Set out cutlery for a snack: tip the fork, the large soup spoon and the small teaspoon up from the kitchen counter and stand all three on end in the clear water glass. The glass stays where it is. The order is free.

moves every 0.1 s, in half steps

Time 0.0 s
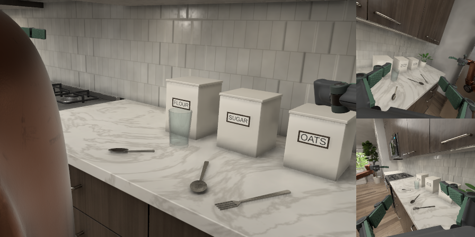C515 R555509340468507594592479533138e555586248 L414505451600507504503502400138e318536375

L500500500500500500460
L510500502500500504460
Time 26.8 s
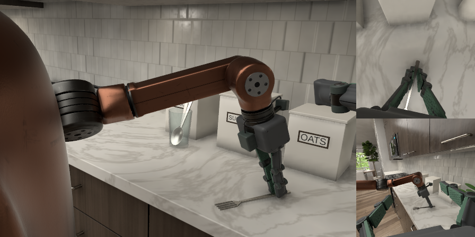C515 R555509339468507594592479533138e555586248 L559581416535592516542500409010e451538403

L501500498500500500500
L498486499501498496500
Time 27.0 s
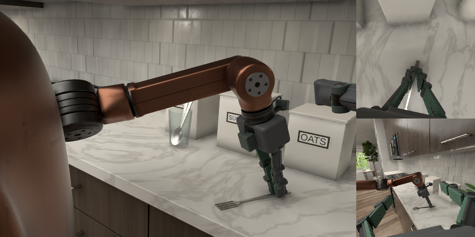C515 R555509339468507594592479533138e555586248 L559581416535592516542500409010e451538402

L497464503505498493500e488500508
L489430511510498485500
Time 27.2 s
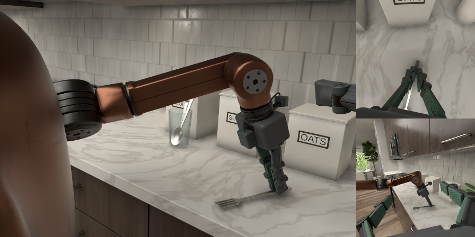C515 R555509339468507594592479533138e555586248 L559578416538591518543500410010e450539403

L482406523512496479500
L472390539515496473500
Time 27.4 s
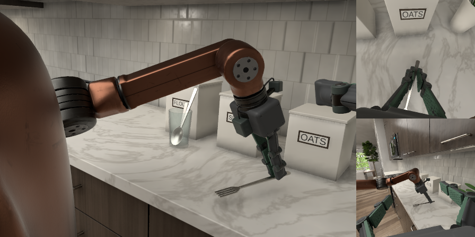C515 R555509339468507594592479533138e555586248 L558571417542588522543501410010e446538406

L465386551515496472500
L461390562517496472500
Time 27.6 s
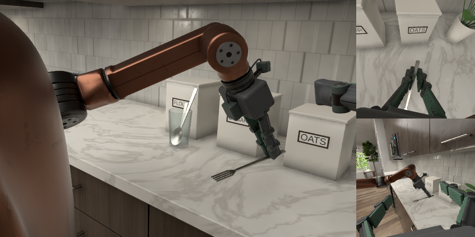C515 R555509339468507594592479533138e555586248 L554558423551581528545502411010e440536410

L459396568517494472500
L455404573517494472500e431494529
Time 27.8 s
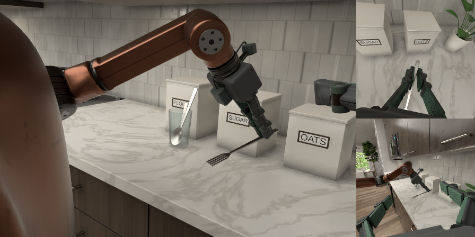C515 R555509339468507594592479533138e555586248 L550549429558575533547503412010e434534413

L452412574517494472500
L449420577517496472500
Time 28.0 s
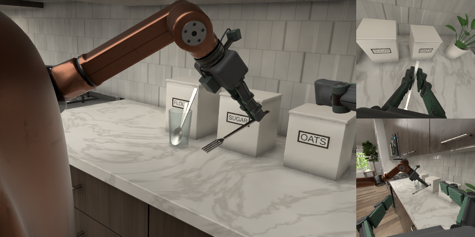C515 R555509339468507594592479533138e555586248 L547543434562570537548503412010e427534415

L448424579517496472500
L445430580517496472500
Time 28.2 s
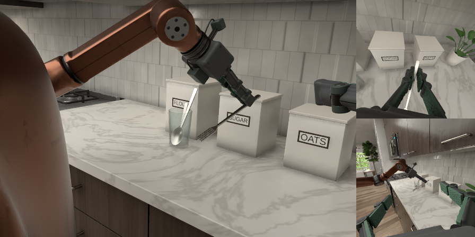C515 R555509339468507594592479533138e555586248 L541534443568560542550504413010e420534417

L445434580515494472500
L444440579517494472500
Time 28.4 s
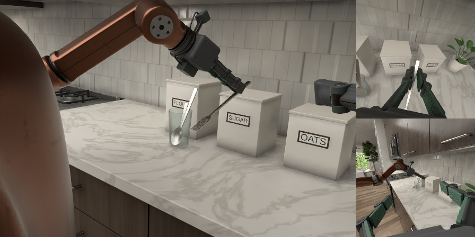C515 R555509339468507594592479533138e555586248 L536528450572551546552504415010e413535419

L444446579517494472500
L444450579517494472500
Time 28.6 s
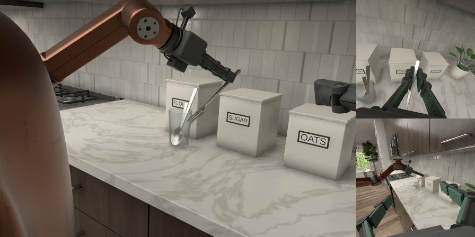C515 R555509339468507594592479533138e555586248 L531524457575542550554504416010e406536419

L444454579518496470500
L444460579518496470500
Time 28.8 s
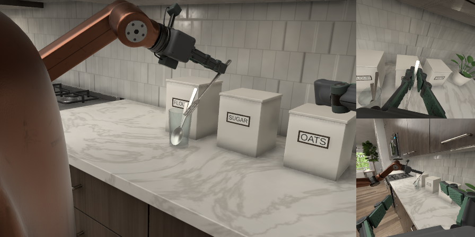C515 R555509339468507594592479533138e555586248 L526519465578533553555504416010e399538419

L444466579517496472500
L445472580517494472500
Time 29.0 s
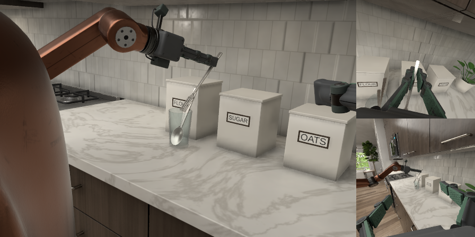C515 R555509340468507594592479533138e555586248 L520516472580523555556503417010e393541418

L448476579517494472500
L450486579518494470500
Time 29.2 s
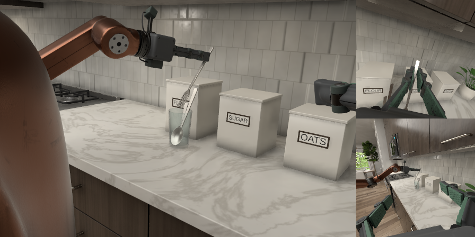C515 R555509339468507594592479533138e555586248 L516514479581513558558503419010e389543417

L453492576516494470500
L457500567516494470500
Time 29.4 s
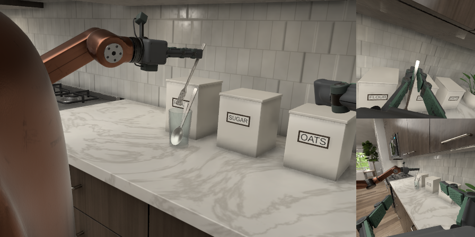C515 R555509340468507594592479533138e555586248 L511514486580502559559501420010e386546415

L462504554517494472500
L471506536516496476500
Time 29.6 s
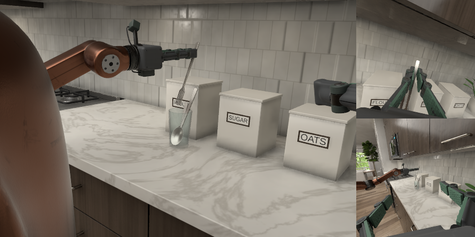C515 R555509340468507594592479533138e555586248 L509514490580495560560501420010e384550414

L480506524511496483500
L489506511506498490500
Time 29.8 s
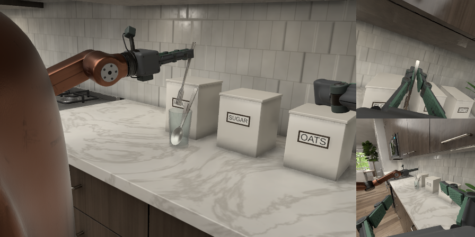C515 R555509340468507594592479533138e555586248 L506515493578486561561500421010e383552413

hold
L500500500
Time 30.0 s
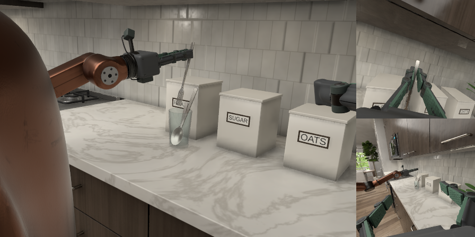C515 R555509340468507594592479533138e555586248 L506515493578485561562500421010e383553412

hold
hold
L498518499
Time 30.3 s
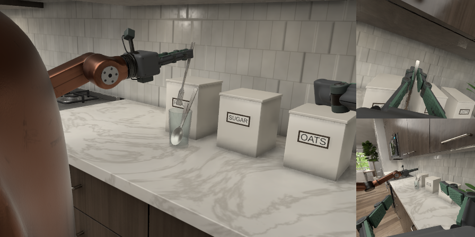C515 R555509340468507594592479533138e555586248 L506515493578485561562500421010e383553412

L499538497
L499564497497500501500
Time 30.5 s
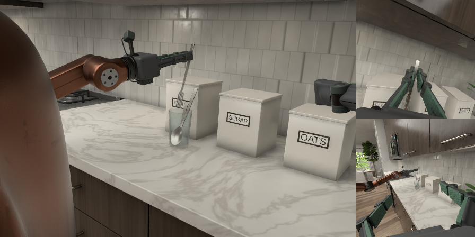C515 R555509339468507594592479533138e555586248 L506518493578485561562500421010e382554412

L499576497
L496586499497500503500
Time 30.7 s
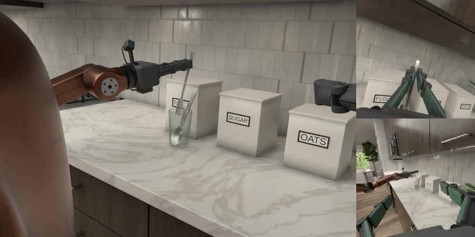C515 R555509340468507594592479533138e555586248 L506525493578486561562500421010e382557410

L496586499
L498578499499500504500
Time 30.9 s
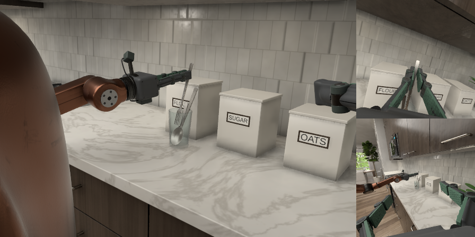C515 R555509339468507594592479533138e555586248 L506533493578487561562500421010e381560409

L503566499
L502552501499500504500
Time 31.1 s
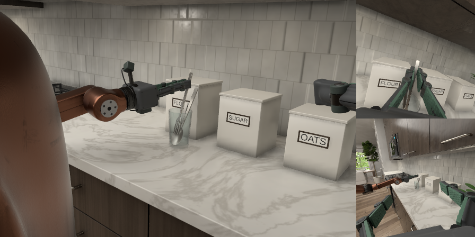C515 R555509340468507594592479533138e555586248 L506539493578488561562500421010e380561408

L502542501497500503500
L502528501
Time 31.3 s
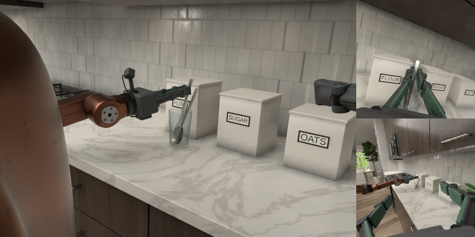C515 R555509340468507594592479533138e555586248 L506544493578489561562500421010e380562407

L502520501
L502510501
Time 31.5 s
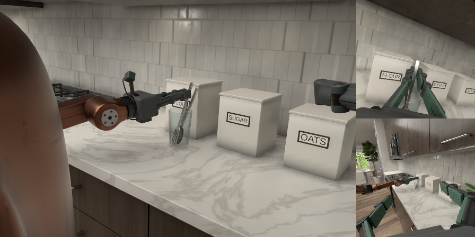C515 R555509340468507594592479533138e555586248 L506546493578490561562500421010e380562407

hold
hold
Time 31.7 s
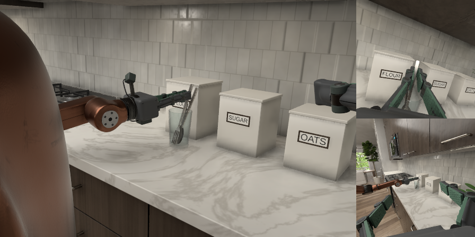C515 R555509340468507594592479533138e555586248 L506547493578490561562500421009e380562407

hold
L500498500500500500513
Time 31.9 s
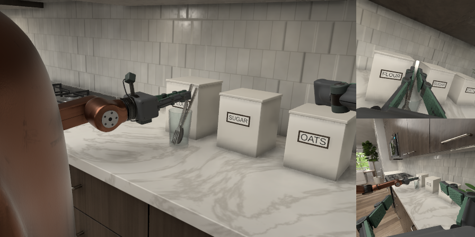C515 R555509340468507594592479533138e555586248 L506546493578490561562500421010e380562407

hold
hold
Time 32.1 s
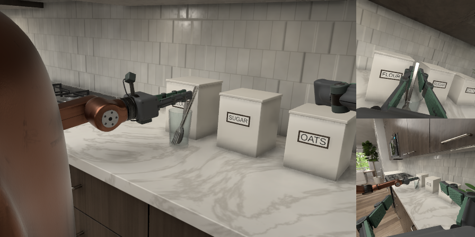C515 R555509339468507594592479533138e555586248 L506546493578490561562500421021e380562407

hold
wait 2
L495496496
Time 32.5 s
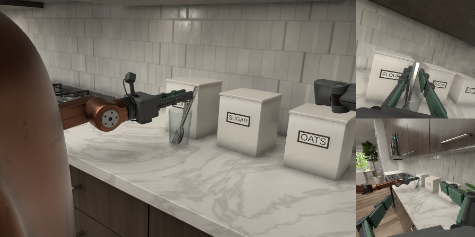C515 R555509340468507594592479533138e555586248 L506546493578490561562500421023e380562407

L488492491
L476482480
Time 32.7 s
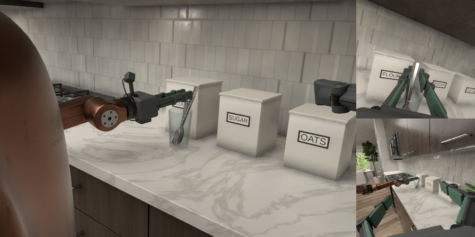C515 R555509340468507594592479533138e555586248 L506546492578490561562500421023e380562407

L457470466e461520478
L438458450500500500540e443524469
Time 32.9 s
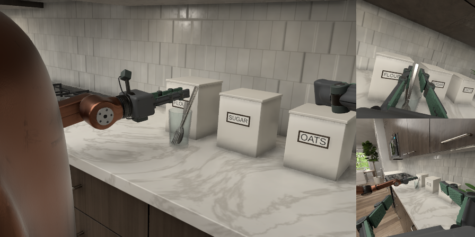C515 R555509340468507594592479533138e555586248 L503544490578490561562500421023e377564405

L421444439500500500540e428522464
L418442436500500500540e427518461
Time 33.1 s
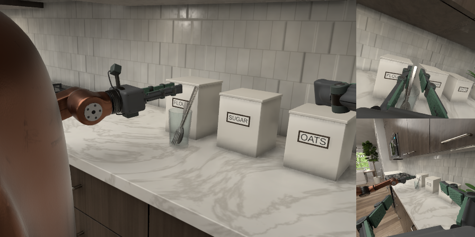C515 R555509340468507594592479533138e555586248 L496539485578490562562500421030e371567402

L424446441500500500540e432510465
L439456453502500501540
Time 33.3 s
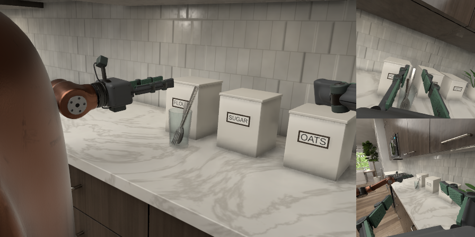C515 R555508339468507594592479533138e555586248 L488534479578491562562500421047e364568398

L455468466502500501539
L472480478
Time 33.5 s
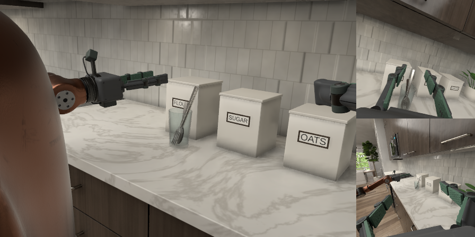C515 R555509339468507594592479533138e555586248 L484531475578491562562500422064e360568396

L487490489
hold
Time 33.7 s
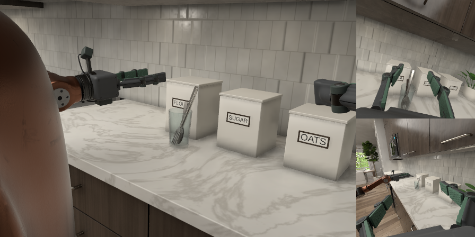C515 R555509339468507594592479533138e555586248 L482529474578491562562500422082e359568395

hold
hold
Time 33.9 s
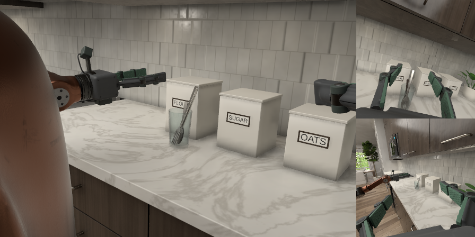C515 R555509340468507594592479533138e555586248 L482529474578490562562500422085e359568395

hold
hold
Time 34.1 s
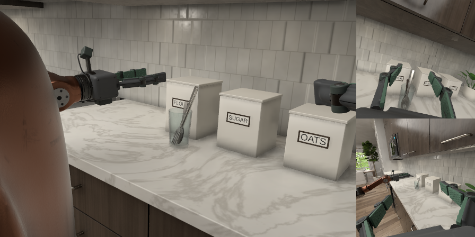C515 R555509340468507594592479533138e555586248 L482529474578490562562500421085e359568395

hold
hold
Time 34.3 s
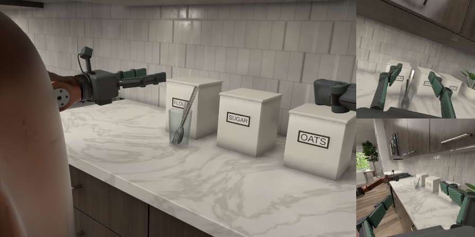C515 R555509340468507594592479533138e555586248 L482529474578490562562500421085e359568395

hold
hold
